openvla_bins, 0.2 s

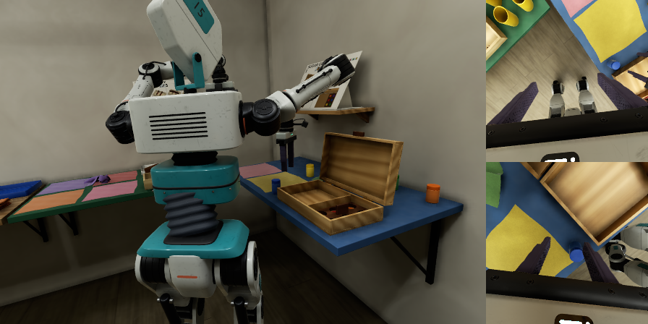R 208 22 1161, 8 97 23, -53 24 -81, 69. L -94 -207 1195, 8 97 23, 99 -4 -15, 128. Base. Camera 1234, -8 -97 -23

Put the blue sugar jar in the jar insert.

128 128 128 128 128 128 138 128 128 128 128 128 128 255 128 128 144
